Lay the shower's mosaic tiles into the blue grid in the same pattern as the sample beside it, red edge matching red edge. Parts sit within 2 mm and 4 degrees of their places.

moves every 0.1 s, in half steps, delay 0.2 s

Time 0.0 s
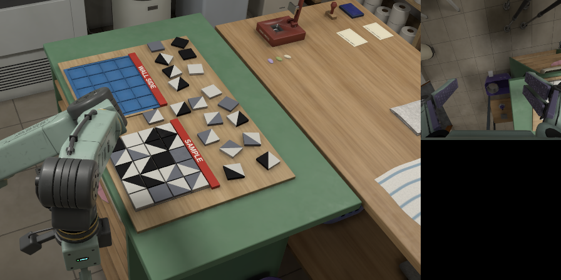C544 R461704370500600500473500596120e456685450

hold
B503503503
B511510510
B523519519
B533528528
B539535535
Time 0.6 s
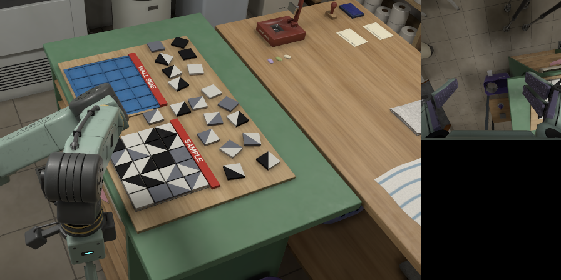C544 R465704378500600500471500596120e459685458

B542538538
B540536536
B537532532
B530526526
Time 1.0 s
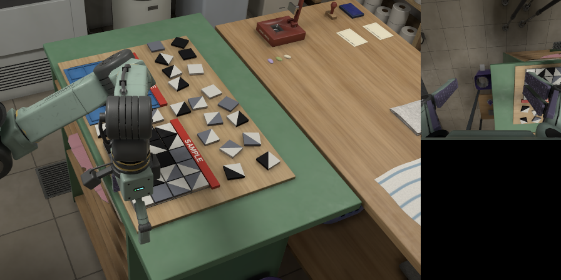C544 R482704414500600500461500592120e466685492

B520517517
B508507508
hold
hold
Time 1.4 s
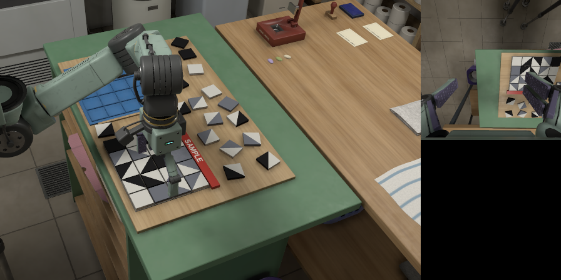C544 R489704433500600499456500590120e469685510

hold
hold
hold
hold
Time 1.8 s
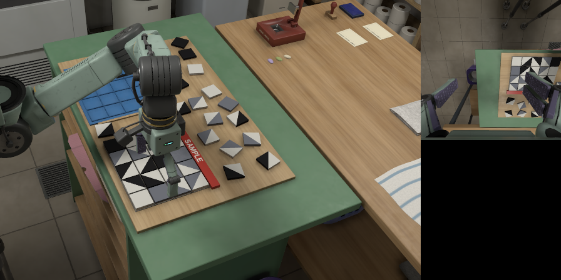C544 R488704432500600500456500590120e469685509

R506502508500500500460
R513504519500502500460
R524508530500504500460e494506523
R534512541500504500460e492508532
R541518551500504500460e494514536
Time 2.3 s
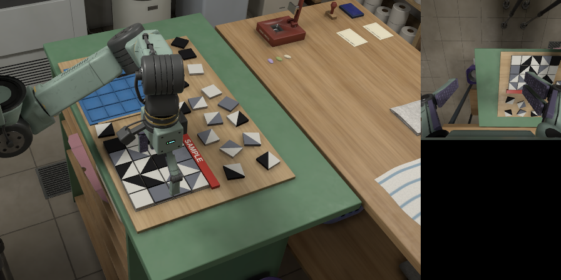C544 R490704434500600500457500590113e468686512

R544524557500506500460e495522537
R546528558500506500464e491520539
R547532556500506500500e480504540
R548538558500506500500e481504539
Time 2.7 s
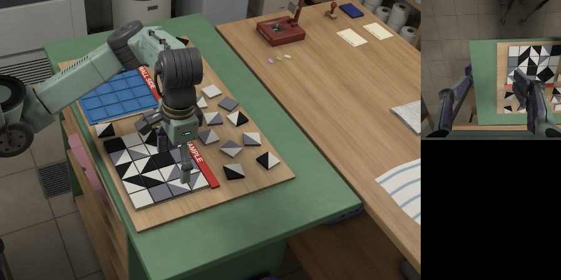C544 R499709445500600500460500592078e467690520

R546540558501506498500
R546546558501506498500
R546550558500506500500e485512534
R548554558500506500500e481508533
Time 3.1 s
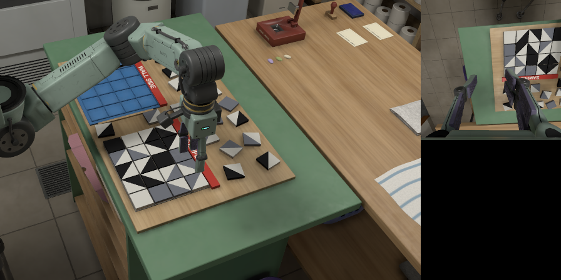C544 R509716457500600500464500593056e464693528

R546556558501506498500e489520530
R546564558501506498500e497538529
R547568556500506500500e498542527
R547576556500506500500e498544524
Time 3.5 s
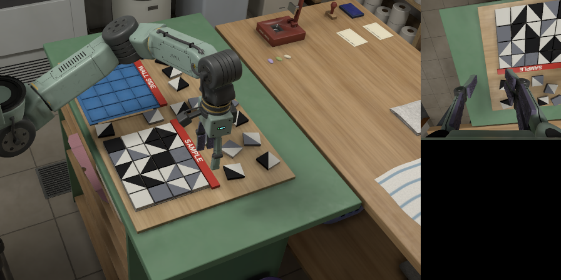C544 R519729470500600500469500595056e462698534

R545582555500506500500e497544523
R543578555501506498500
R541570554501504498500
R534558541500504497500
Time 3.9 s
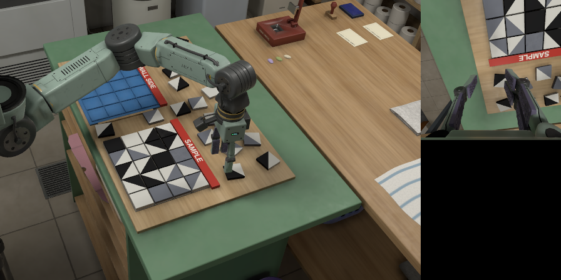C544 R528745482499600500473500596056e462707539

R526546531
R516532521500502500500
R508518512
R505508504
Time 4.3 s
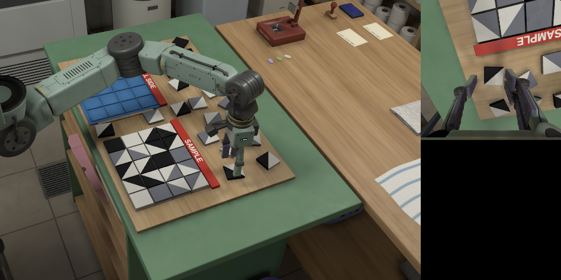C544 R535757490500600500476500597056e462713540

R502502501501500498500
hold
hold
hold
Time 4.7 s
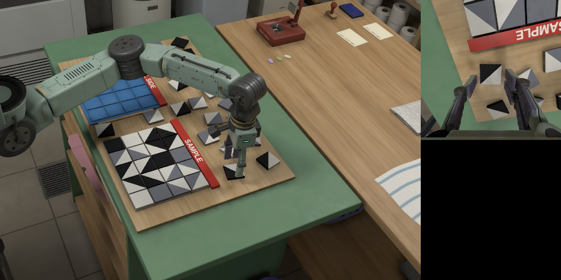C544 R536758491500600500476500597056e462714540

R500512500500502500500
R498524499
R498524499
R498516499
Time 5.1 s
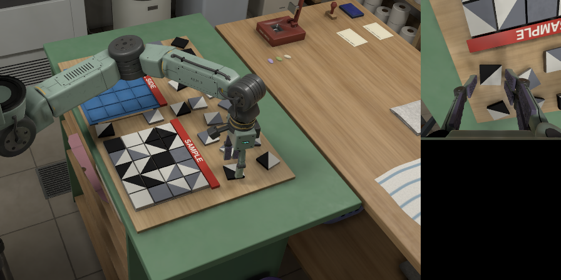C544 R536761491500600500477500597056e462715541

hold
hold
R500500500
R500500500500500500488
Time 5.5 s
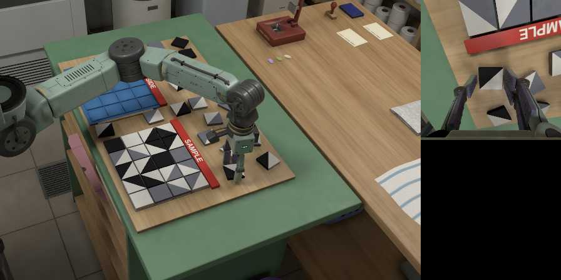C544 R536763491500600500477500597056e462716541

hold
hold
hold
hold
hold
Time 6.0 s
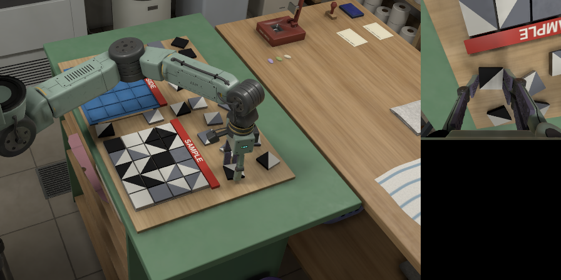C544 R536763491500600500477500597047e462716541

R500500500500500500494
hold
R500494500e497488500
R500480500
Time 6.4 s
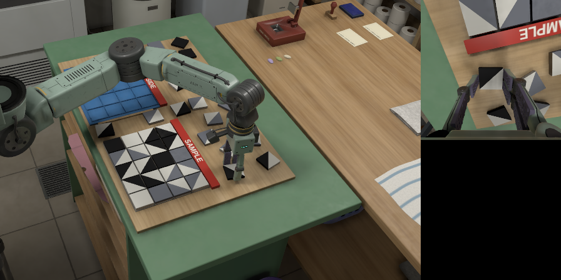C544 R536763491500600500477500597047e462716541

R493468505
R481466513
R464470528500498500500
R443478541500496500500
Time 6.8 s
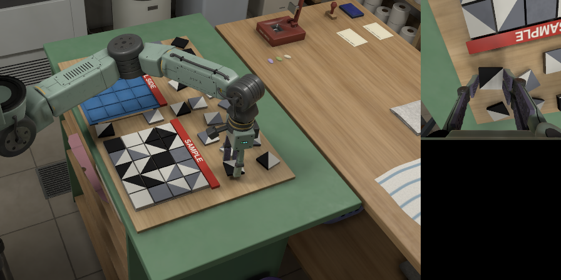C544 R534758492500600500477500597047e460713542

R427486554500494500500e432490561
R418492562499494502500e414470564
R412496567500494503500e405470562
R409498568500494503500e404488558
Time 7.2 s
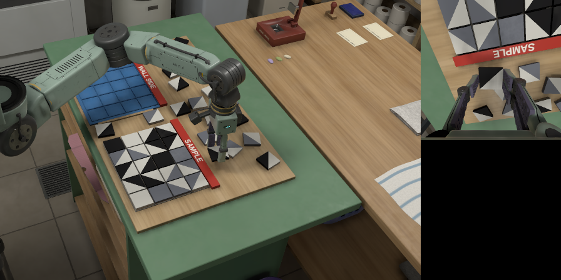C544 R520754502501600500473500596047e447710554

R409500568499494502500e403502552
R409500568499494502500e400506547
R412500567500494503500e400508540
R409500568500494503500e393504534
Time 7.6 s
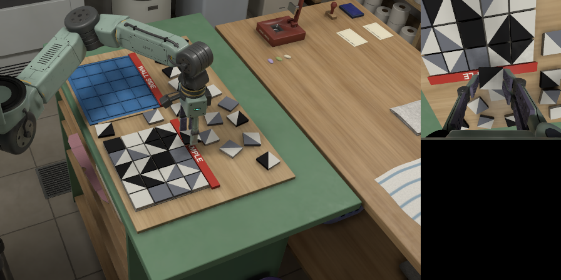C544 R501754516501600500469500595047e426709565

R412500567499494502500e385480520
R410500569499494502500e381480514
R409500568500494503500e384498509
R411500564502494501500e391514504
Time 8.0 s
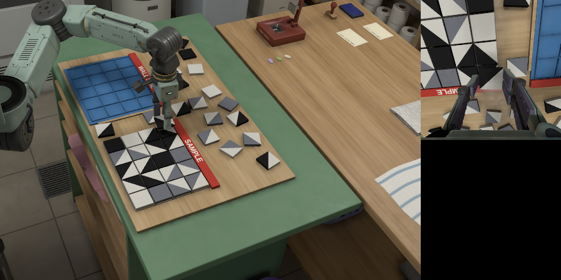C544 R482754531501600500465501594047e401707571

R413500566502494501500e392514497
R413500566499494502500e386486482
R413502566499494502500e385484473
R415508563502494501500e401504473
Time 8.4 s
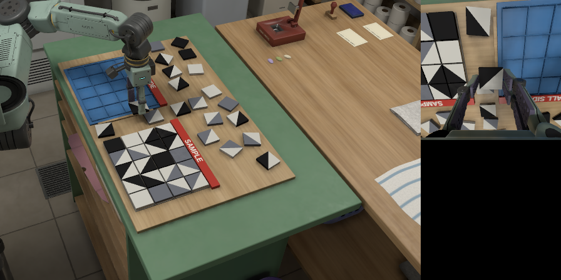C544 R463754545500600500461500592047e377708570

R429514556502494501500e417524479
R442516546e438522481
R459514531e456514485
R474510520502498501500
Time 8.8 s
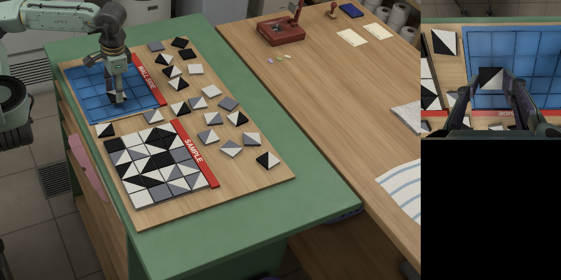C544 R447756557500600500457500590047e358711564

R487506510
hold
hold
hold
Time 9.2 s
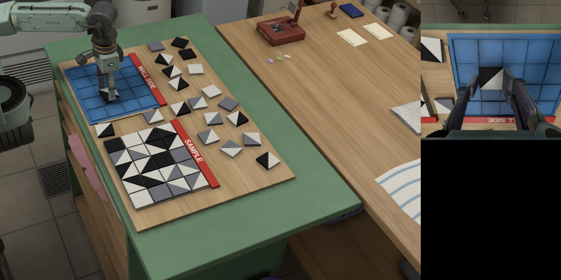C544 R444758559500600500457500590047e355712563

R500500500
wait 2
R501510498
R500518497
R500518500
R500512500
R500506500498500499500
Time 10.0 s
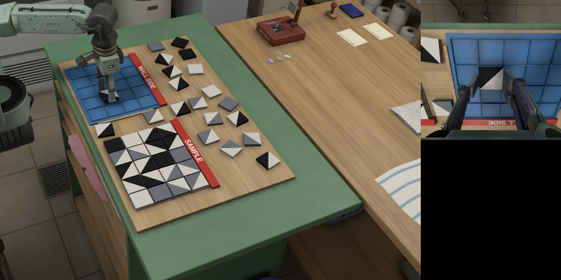C544 R444760559500600500456500590047e354714563

R500504500498500499510
R500502500500500500509
hold
hold
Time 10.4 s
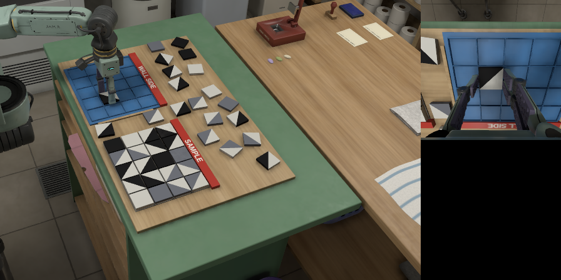C544 R443762559500600500456500590050e354715563

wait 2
R500498500
R500490500
R503478500
R514472493
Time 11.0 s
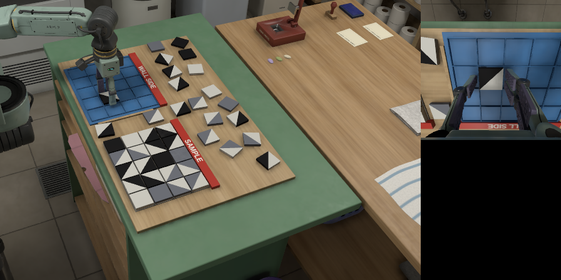C544 R444761559500600500457500590056e354714563

R527472486500498500500
R547478477
R567486469e569470520
R581492461
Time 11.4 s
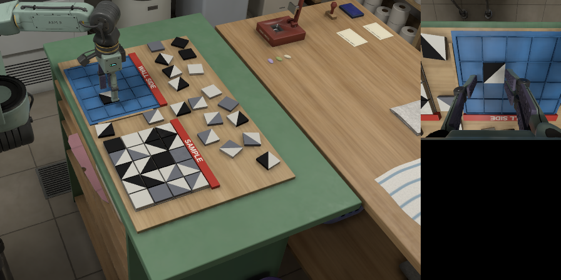C544 R447756557500600500456500590056e361710565

R587494457500498500500
R591496455
R594500455
R592502457e600484504
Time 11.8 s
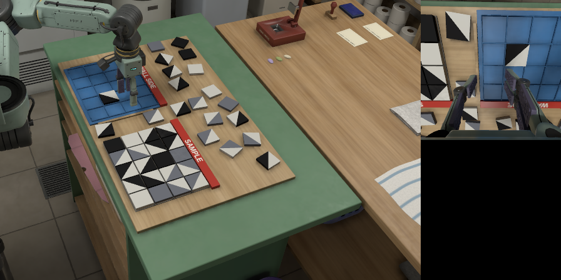C544 R465754549500600500455500589056e381705570

R591500455500498497500e596482496
R592498454e598486490
R592500454e599492486
R592502457500498500500e598494482
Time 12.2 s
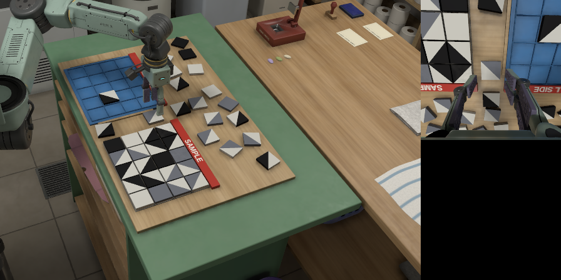C544 R484754539500600500454500589056e402702569

R592506457e597498476
R589512457500498497500e591504474
R581516461e578508474
R565516468
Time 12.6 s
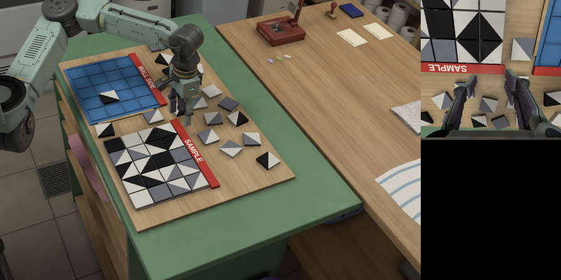C544 R504755530499600500453500588056e424701564

R551518475501498498500
R533514485
R519508492
hold
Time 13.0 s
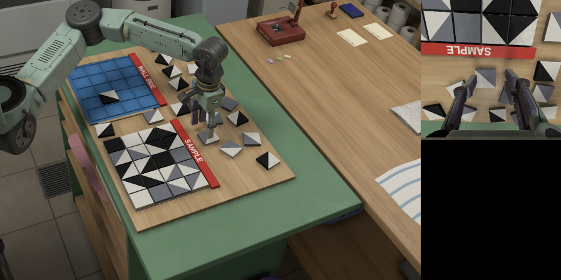C544 R517758523500600500452500588056e435703559

R503502500
hold
R500500500
hold
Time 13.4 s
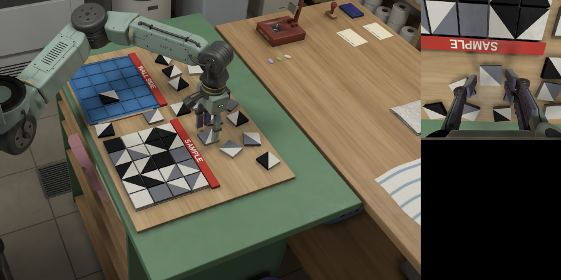C544 R519759523500600500452500588056e436704559

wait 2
R500510500
R498520499
R498520499
R500514500
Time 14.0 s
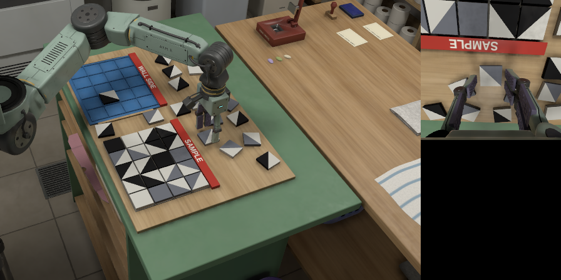C544 R519761522500600500452500588056e436705559

hold
hold
R500500500499500502488
hold
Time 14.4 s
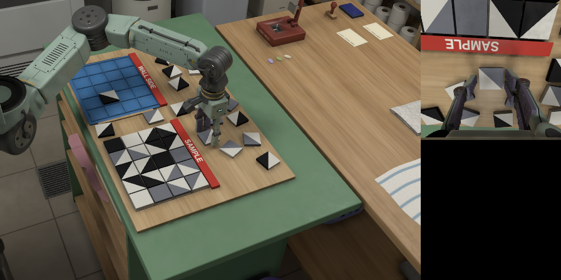C544 R519763522500600500452500588056e436706560

hold
hold
R500500500500500500494
hold
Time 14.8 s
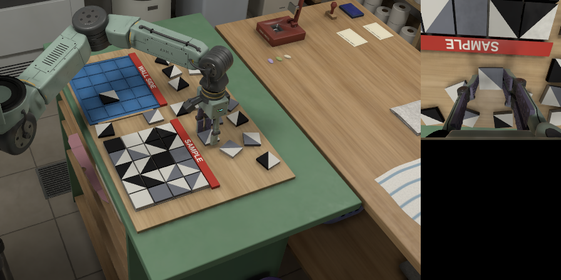C544 R519763522500600500452500588047e436706560

R500498500
R500486500
R499474502e495480496
R489466507501496498500
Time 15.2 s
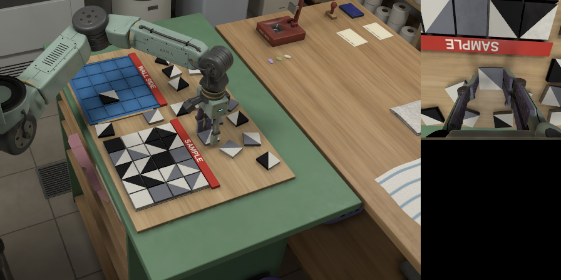C544 R519762522500600500452500588047e436706560

R477468515500488500500
R459474528500480500500
R446482538500472500500
R434490547500466500500
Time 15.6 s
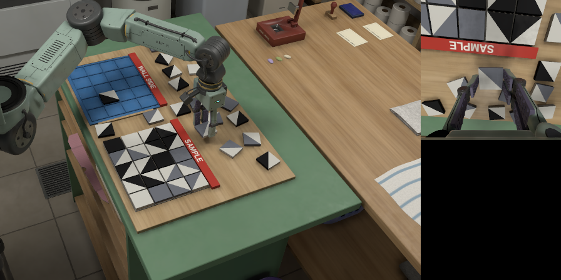C544 R514756526500600500445500584047e431701561

R427494551499464502500e419486524
R423498553499462502500e414486520
R424498552499460502500e412488516
R424500552499462502500e413492512
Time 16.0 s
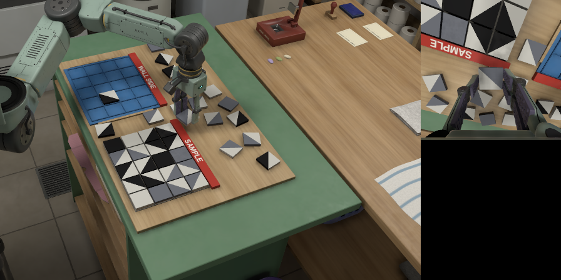C544 R499754536501600500425501567047e413699566

R423500553500462503500
R424500552502462501500
R423500553500460500500
R423500553499462502500e414494494
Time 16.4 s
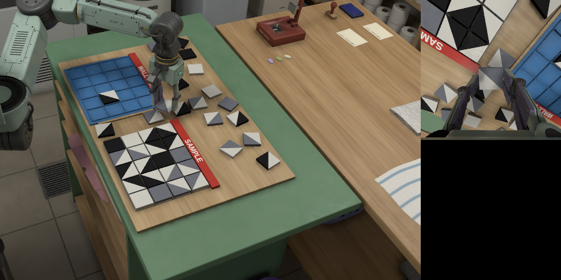C544 R483754547500600500410500543047e395698568

R426500553499462502500e419492488
R426500553502462501500e419494485
R426500553502462501500e421498482
R423500553499462502500e422498478
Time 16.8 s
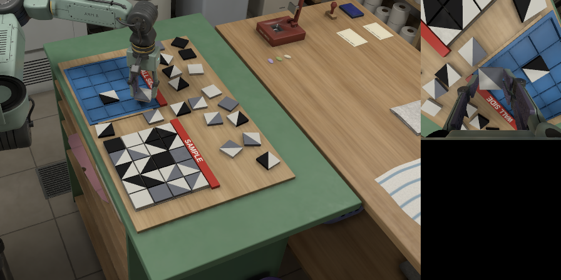C544 R467754558501600500401501516047e376697566

R424500552499462502500e428496475
R423498553502460501500
R427500551502462501500
R428506550500464500500
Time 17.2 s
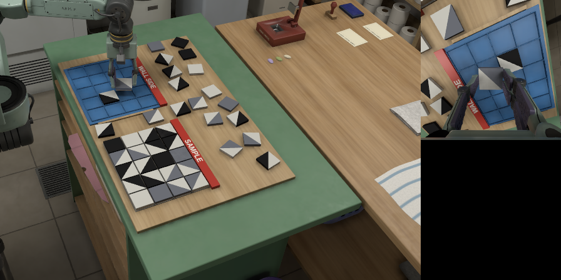C544 R450754570500600500401500487047e360697561

R432512548500466500500
R444516540500472500500e459502477
R458516530500478503500
R473512517500486503500
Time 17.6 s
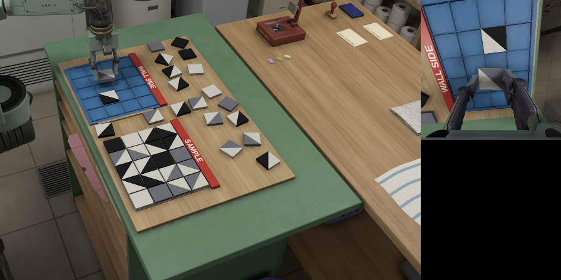C544 R436756580501600500407501463047e349698556

R484508510500492500500
R493504505
hold
R500500500502500501500
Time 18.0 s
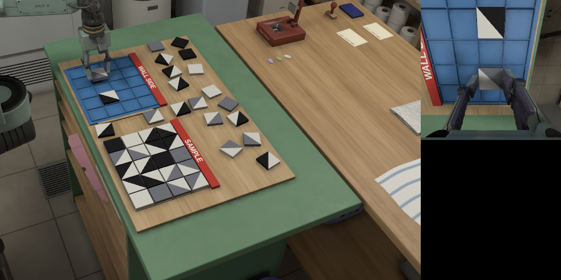C544 R432758582500600500410500456047e346699554

hold
R500500500500500500500
hold
hold
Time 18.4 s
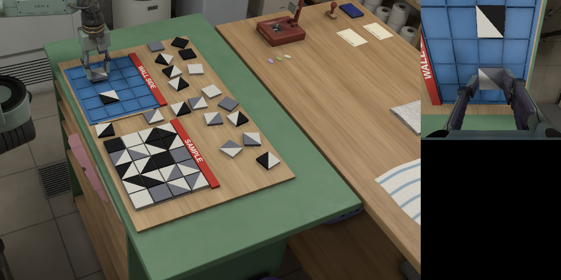C544 R432758582500600500410500456047e346699554

R501508498
R501516498
R501518498
R501512498
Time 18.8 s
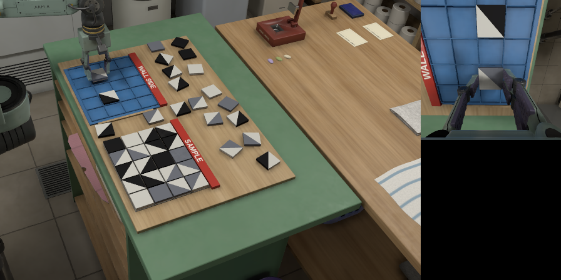C544 R432760582500600500410500456047e346700554

R500506500
R500504500500500500510
R500502500500500500509
hold
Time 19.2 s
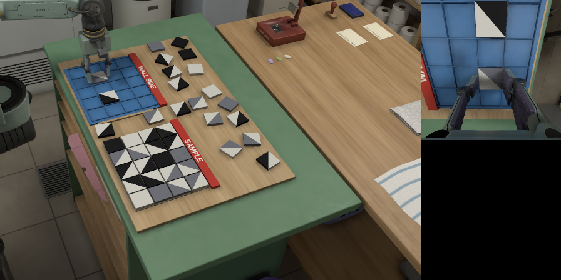C544 R432762582500600500410500456047e346700555

hold
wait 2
R500498500
R500488500
R502478501
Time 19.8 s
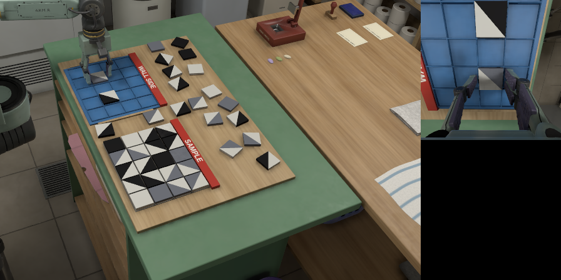C544 R432762582500600500410500456056e346700555

R513472503
R529472506500498500500
R550478512500494500500e549482522
R567486519500492500500e564484529
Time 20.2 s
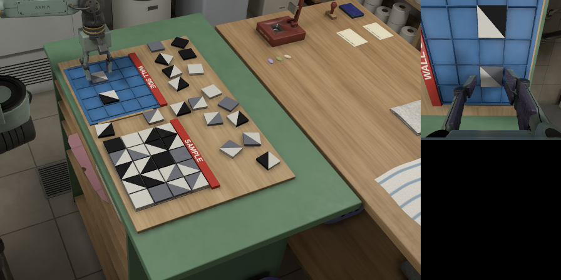C544 R434757582500600500410500456056e349698556

R583490521500494500500e580490535
R593494522500492500500e586496534
R595498523500492500500e591498531
R595500523501492498500e594502527
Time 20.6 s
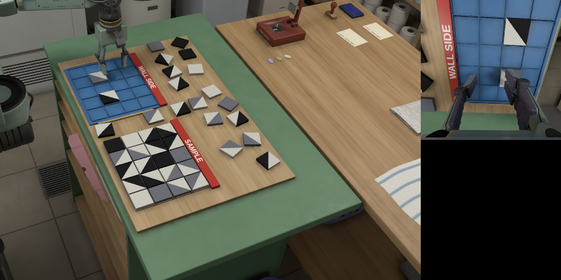C544 R449754586500600500412500452056e365696563

R595504523501492498500e595506523
R595506523501492498500e591510518
R592512523501492498500e592512513
R588518522501492498500
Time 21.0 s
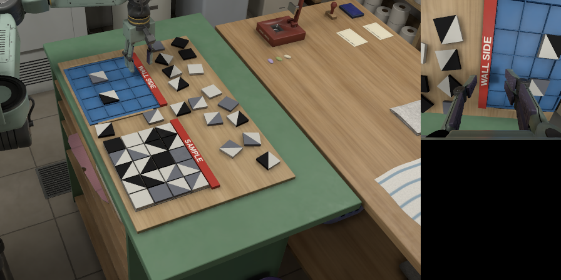C544 R469754591500600499415499447056e385697567

R570518518503492500500
R553516515503494500500
R532512508
R519510505
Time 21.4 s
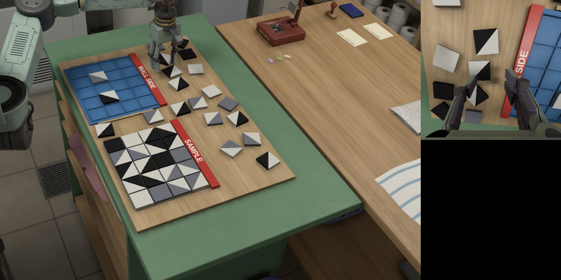C544 R486757595499600500419499442056e401701569

hold
R502502501
hold
R500500500
